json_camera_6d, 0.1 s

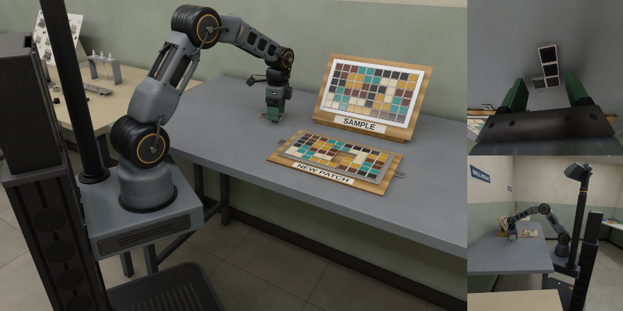R 144 -145 1209, 1 87 49, 36 -46 81, 66. Base. Camera 500, -1 -87 -50
{"arm": {"position": [0.144, -0.145, 1.209], "rotation": [-0.934, -0.170, 0.315, 0.358, -0.464, 0.810], "gripper": 0.066}, "base": [0.000, 0.000, 0.000]}

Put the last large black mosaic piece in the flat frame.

{"arm": {"position": [0.145, -0.140, 1.213], "rotation": [-0.934, -0.170, 0.315, 0.357, -0.465, 0.810], "gripper": 0.055}, "base": [0.000, 0.000, 0.000]}
